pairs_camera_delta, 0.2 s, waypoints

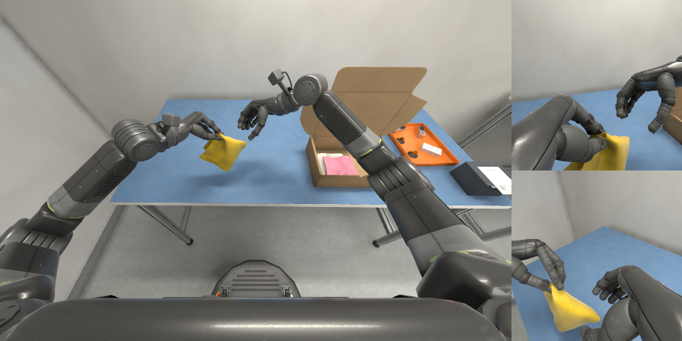R -30 -129 550, -53 74 41, -50 -67 55, 49, tips 15 15 124, 21 79 125, 4 79 126, -13 80 121, -28 82 110. L -118 -110 537, 66 28 69, -1 93 -37, 0, tips 16 -40 125, 22 -52 126, 8 -51 126, -13 -47 121, -28 -49 109. Base. Head 0 52. Camera 1380, 0 -59 -81

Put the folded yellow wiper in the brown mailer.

R: position x=-35 y=+14 z=+11 rotation rx=-0.5 ry=+0.2 rz=+0.5 grip=+1 thumb thumb_x=+1 thumb_y=+0 thumb_z=+0 index index_x=+0 index_y=+0 index_z=+0 middle middle_x=+0 middle_y=+0 middle_z=+0 ring ring_x=+0 ring_y=+0 ring_z=+0 little little_x=+0 little_y=+0 little_z=+0 | L: position x=+0 y=+0 z=+0 rotation rx=+0.8 ry=-0.4 rz=+0.0 thumb thumb_x=+6 thumb_y=-44 thumb_z=-27 index index_x=-4 index_y=+27 index_z=-14 middle middle_x=-3 middle_y=+13 middle_z=-7 ring ring_x=+0 ring_y=+0 ring_z=+0 little little_x=+0 little_y=+0 little_z=+0 | base forward=+0 left=+0 turn_left=+0.0 | head pan=+0.0 tilt=-0.5
